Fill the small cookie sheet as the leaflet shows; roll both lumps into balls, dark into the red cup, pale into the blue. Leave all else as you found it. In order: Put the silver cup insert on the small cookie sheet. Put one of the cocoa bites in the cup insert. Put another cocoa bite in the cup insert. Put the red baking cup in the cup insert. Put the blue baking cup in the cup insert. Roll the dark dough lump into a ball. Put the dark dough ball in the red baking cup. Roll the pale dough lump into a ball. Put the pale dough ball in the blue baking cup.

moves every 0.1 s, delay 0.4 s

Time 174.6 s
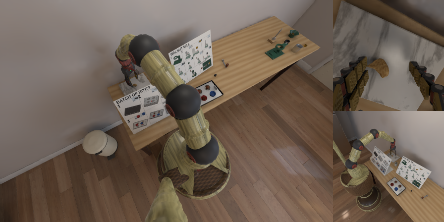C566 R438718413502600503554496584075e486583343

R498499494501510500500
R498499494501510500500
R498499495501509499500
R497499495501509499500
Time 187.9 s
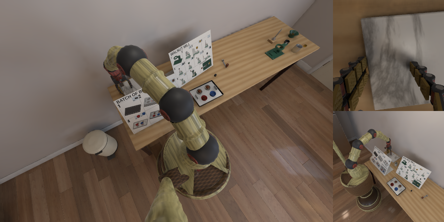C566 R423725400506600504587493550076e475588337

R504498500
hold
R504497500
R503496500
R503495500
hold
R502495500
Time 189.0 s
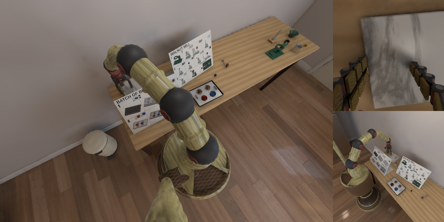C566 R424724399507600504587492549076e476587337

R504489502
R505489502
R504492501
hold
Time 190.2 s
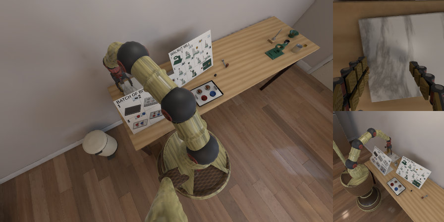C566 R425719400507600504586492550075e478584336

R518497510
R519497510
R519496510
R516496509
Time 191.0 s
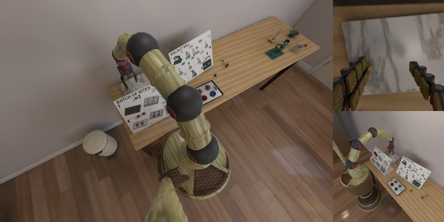C566 R436713407500600500587500550075e486578339

hold
R501499500500496500500
R501500501500492500500
R500500501500489501500
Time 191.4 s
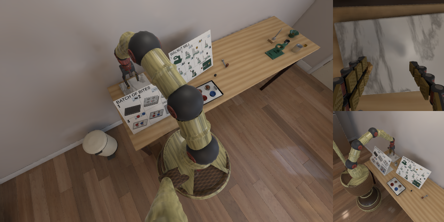C566 R438713408500600500587500550075e487578340

R500500501500489501500
R500500501500489500500
R500500501500488500500
R500500500500488500500
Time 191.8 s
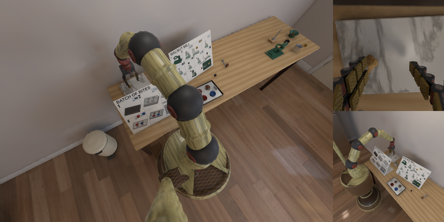C566 R438713409500600500584500555075e487579340

R501500500500488500500
R500500501500489500500
R500500501500489500500
R500500501501488500500
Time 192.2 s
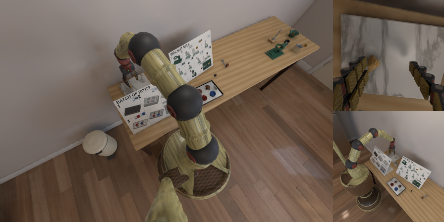C566 R437714409500600500575500566075e487580341

R500500501501488500500
R500500501500489500500
R500500501500489501500
R500500501500489501500
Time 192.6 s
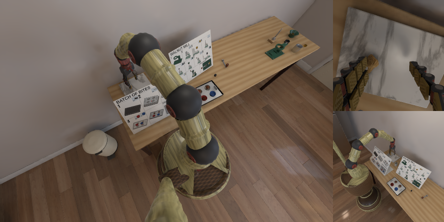C566 R437715410500600499560500580075e487581342

R501500501500488500500
R500500501500488500500
R500501500500489500500
R500504500500491500500
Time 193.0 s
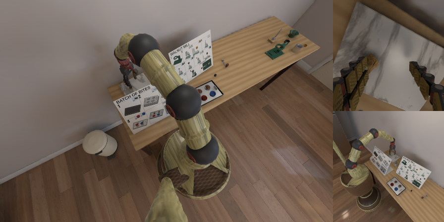C566 R436715411500600500547500588075e486582342

R500506499500493500500
R500507497500496500500
R500507494
R500504490
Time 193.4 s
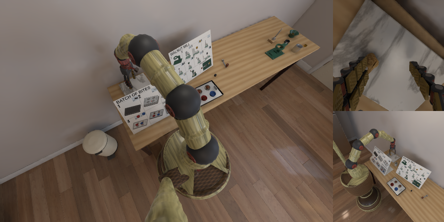C566 R436716411500600500529500596075e486583343

R499501487
R498499487
R499500487
R499500486
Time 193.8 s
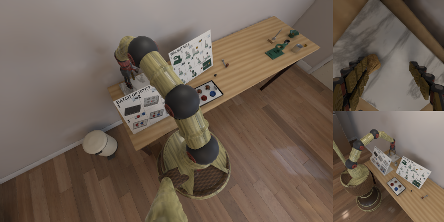C566 R435720410500600499523501597075e485585343

R498500486
R497498486
R499498487
R501499492
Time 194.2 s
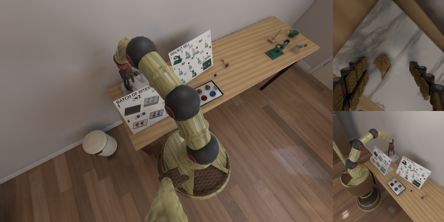C566 R434721405500600500523500597075e484583341

R501499497
hold
hold
R500484499
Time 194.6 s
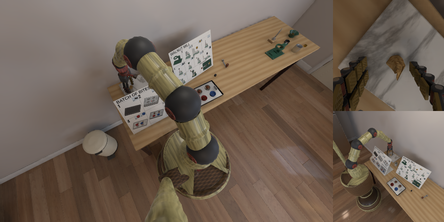C566 R433721400500600500523500597075e483581338

R498472498500500501460
R494471496496502504460
R492481494490505507460
R489488496486507510500
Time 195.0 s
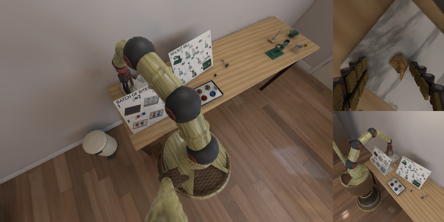C566 R433722399500600500523500597075e483581338

R488492496485507511460
R489494495485507512460
R489493494486507512460
R489493494486507512460
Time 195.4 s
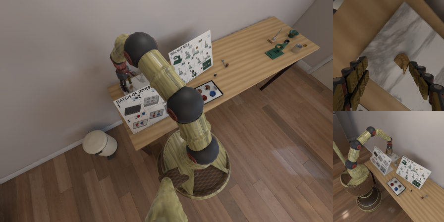C566 R430712398495600494526507596070e485576337

R488495493485508511464
R488496494485508512500
R488497494485507512500
R488497495485507512500
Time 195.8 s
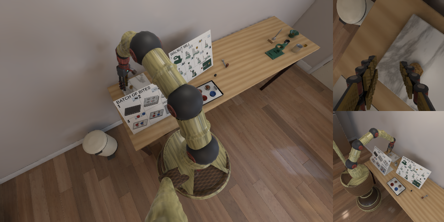C566 R425710395480595477532529590041e489580342

R489497495485508512500
R489497494485508512500
R489497494486507511500
R488497494486507511500
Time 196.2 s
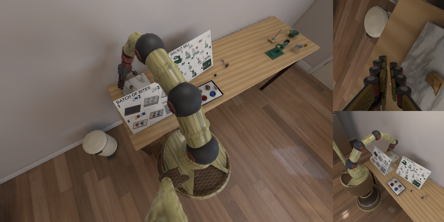C566 R419708393459582460535555576000e491586348

R488497494485508512500
R489498494485508512500
R489498495485508512500
R489497495486508512500
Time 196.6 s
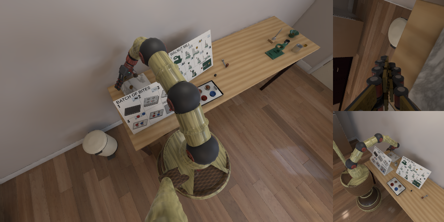C566 R413707390443565450532574559000e493595353

R489497495486508511500
R489496495485508511500
R489498494485507512500
R489499494486507512500
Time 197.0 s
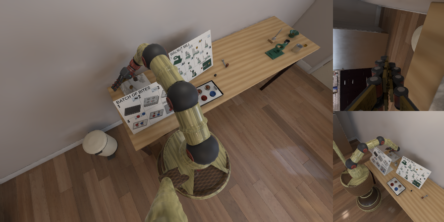C566 R407707388428543445524589538000e493604357

R489501495486507511500
R491505496489506508500
R494509496493504505500
R497505498497502503500
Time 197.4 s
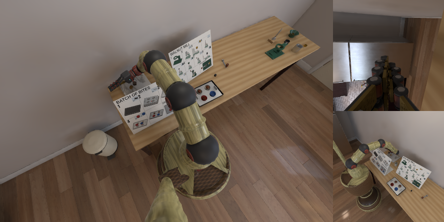C566 R402706387417519447512598517000e492614359

hold
hold
hold
R507500501
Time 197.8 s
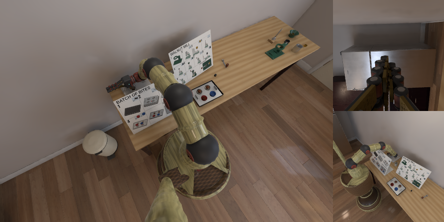C566 R397709385412501453501600501000e490624359

R511502503
R509503503
R504503502
R501504500
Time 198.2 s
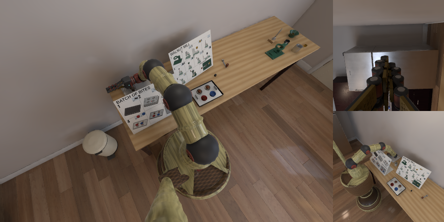C566 R397709385412500453500600500000e490626359

R502504496
R509501484
R514499473
R503497477
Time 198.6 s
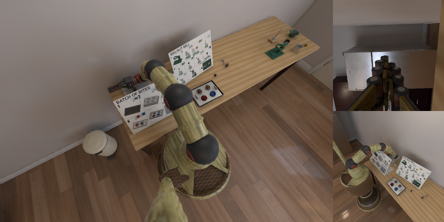C566 R400711386412500453500600500000e491627360

R485498488
R473499503
R472499513
R488498518
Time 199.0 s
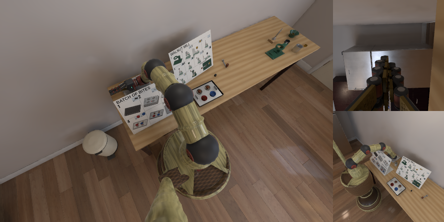C566 R403713380411500454500600500000e492625359

R509497517499501501500
R531497514
R542498511
R535498511
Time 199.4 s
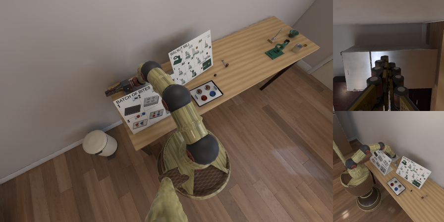C566 R395713380412501453500600501000e487628358

R520498513
R499499517
R482499518
R476499511
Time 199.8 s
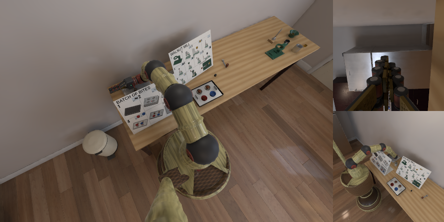C566 R403713387411500454500600500000e493628361

R479498499
R492497482
R505497467
R510497460
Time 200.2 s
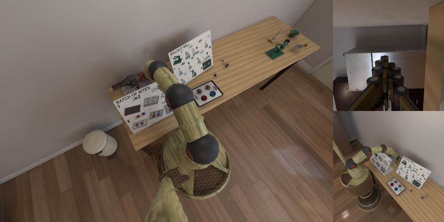C566 R403713394411500453500600500000e494632363

R507498463
R495499477
R482499494
R475498511
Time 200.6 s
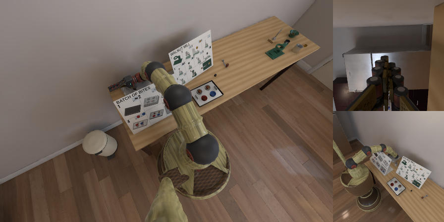C566 R399713389411500454500600500000e492630360

R479498522
R496497521
R515498514
R533497505
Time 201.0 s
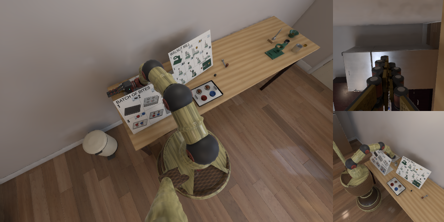C566 R398713378411500454500600500000e488626358

R542498498
R537498499
R525498507
R505499517
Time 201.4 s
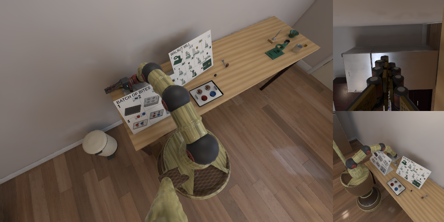C566 R393713385412500453500600500000e489631359

R488499523
R480498518
R480498506
R487497485
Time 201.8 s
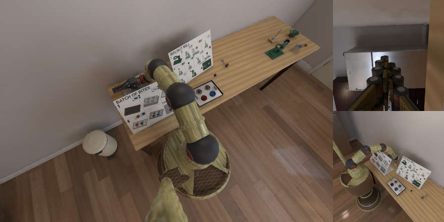C566 R408713387411500454500600500000e496627362

R496497468
R499497460
R496498462
R488498480
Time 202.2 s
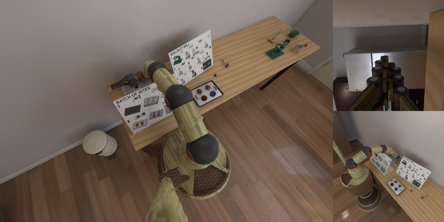C566 R401713394412500453500600500000e494634362

R481498500
R481499519
R487499527
R502497522
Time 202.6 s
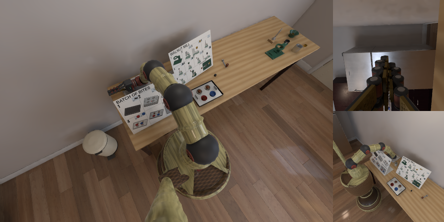C566 R398713380411500454500600500000e490626358

R518497510
R533496495
R539497485
R527498487
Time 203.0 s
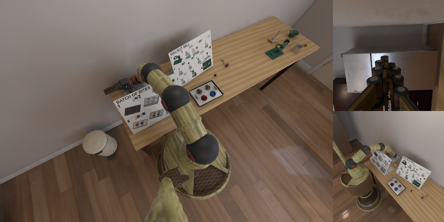C566 R391713385412500453501600500000e487631359

hold
hold
hold
hold
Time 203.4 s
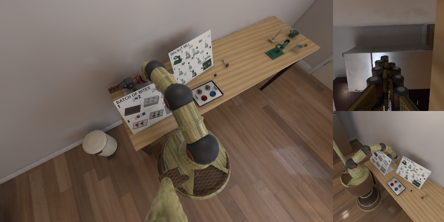C566 R402712385411500454500600500000e493627360

hold
hold
R502498499
hold
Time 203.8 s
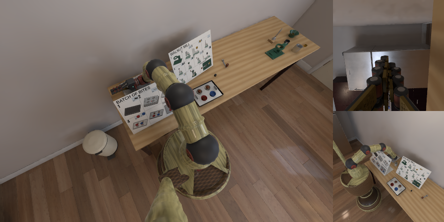C566 R404713384411500454500600500000e494627360

hold
R511497501
R518497504
R511498515
R497498525
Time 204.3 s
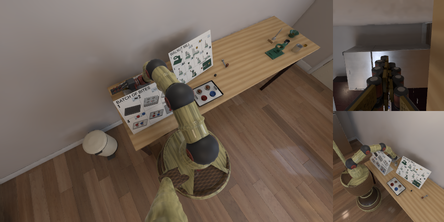C566 R404713384411500454500600500000e494626360

R487498524
R483498513
R484498490
R485497471
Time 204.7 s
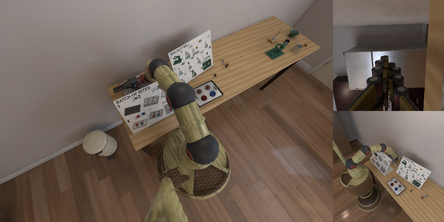C566 R408712388411500454500600500000e496627362

R486497462
R485497465
R483498485
R482498507
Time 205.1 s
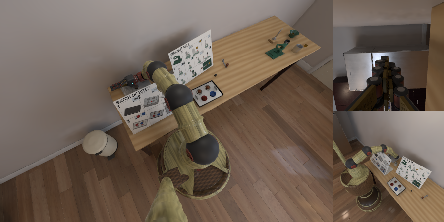C566 R401713389412500453500600500000e494632361

R488499525
R497499531
R510498521
R521497504
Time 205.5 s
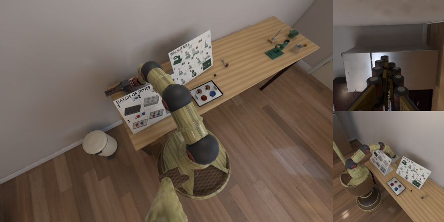C566 R394712380411500454500600500000e488626358

R530497484
R533497474
R530497479
R524498492
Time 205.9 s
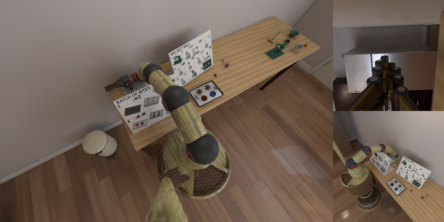C566 R393713389412500453500600500000e489633359

R514499511
R505499526
R496498527
R489498517
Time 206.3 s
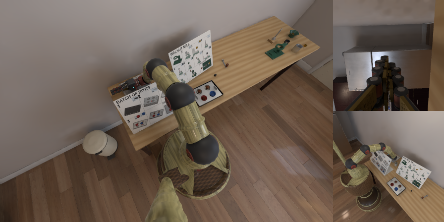C566 R406712382411500454500600500000e493625360

R482497496
R478497477
R475497468
R475498473
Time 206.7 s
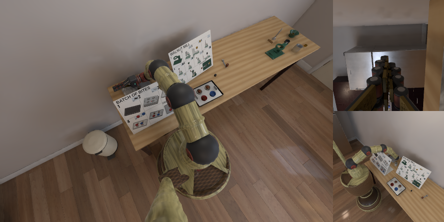C566 R406712391412500453500600500000e496629362

R479498491
R486498512
R497498528
R507498531
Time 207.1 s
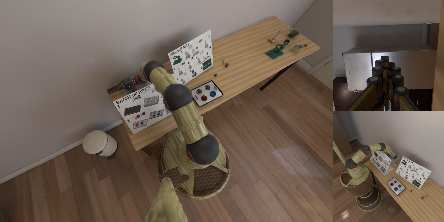C566 R396712382411500454500600500000e490628359

R516497518
R521498498
R523497476
R524497465
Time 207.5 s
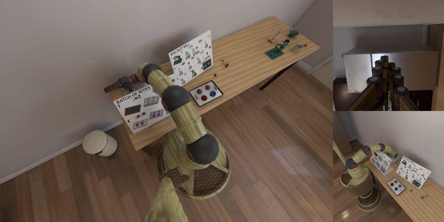C566 R392712389412500453500600500000e488632359

R522498470
R521499485
R518499507
R513498524
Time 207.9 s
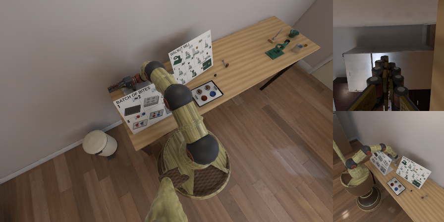C566 R400712385411500454500600500000e491629360

R504498528
R495498520
R482498502
R473497486
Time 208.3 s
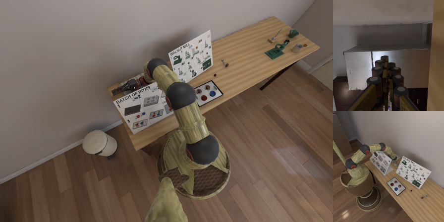C566 R408712383411500454500600500000e495624360

R476497483
R487496490
R500495499
R508494504
